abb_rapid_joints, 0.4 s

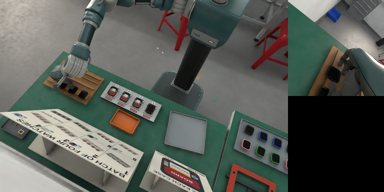R joints 104 45 -124 68 -107 83 -70, 632 -425 8, -1 0 -100, 9 -100 0, 27, tips 16 18 107, 16 76 108, 6 43 74, -10 40 66, -21 39 60. Torso joints 552. Base. Camera 892 92 827, -45 -19 -87, -53 85 9
MoveAbsJ [104.4,44.8,-124.2,68.1,-107.1,83.1,-70.2], vmax, fine, tool0;
g_MoveTo 26.6;
Set_thumb [15.9,18.0,106.8];
Set_index [16.4,76.0,107.7];
Set_middle [6.5,43.2,74.2];
Set_ring [-9.7,40.3,65.9];
Set_little [-21.4,39.3,59.8];
Set_torso [551.8];
Set_base [0.0,0.0,0.0];

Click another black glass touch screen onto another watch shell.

MoveAbsJ [103.4,44.4,-124.2,67.1,-107.2,82.2,-70.2], vmax, fine, tool0;
g_MoveTo 26.2;
Set_thumb [15.8,18.0,106.7];
Set_index [16.4,76.1,107.7];
Set_middle [6.5,43.2,73.5];
Set_ring [-9.7,40.3,66.0];
Set_little [-21.2,39.3,59.8];
Set_base [0.0,0.1,0.0];
